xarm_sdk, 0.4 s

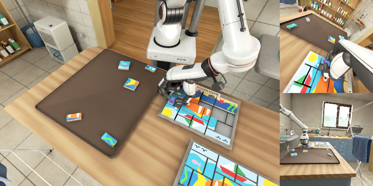R 562 64 14, 16 -7 -98, -35 -94 1, 8, tips 24 45 155, 25 85 157, 9 65 89, -14 61 79, -31 60 72. Base. Camera 951 10 526, -61 -13 -78, -20 98 0
arm.set_servo_cartesian([561.6, 63.6, 14.1, 179.6, -10.1, -20.4])
arm.set_gripper_position(52)
arm.move_thumb(23.9, 45.1, 154.8)
arm.move_index(25.4, 84.9, 157.0)
arm.move_middle(9.0, 64.5, 88.8)
arm.move_ring(-14.0, 61.2, 79.5)
arm.move_little(-31.3, 59.6, 72.4)
base.move(0.0, 0.0, 0.0)

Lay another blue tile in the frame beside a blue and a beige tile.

arm.set_servo_cartesian([561.2, 63.7, 13.2, 179.6, -10.1, -20.4])
arm.set_gripper_position(62)
arm.move_thumb(24.1, 43.6, 154.7)
arm.move_index(25.5, 86.4, 157.1)
arm.move_middle(9.0, 64.5, 88.7)
arm.move_ring(-14.2, 61.6, 79.1)
arm.move_little(-30.8, 59.6, 72.4)
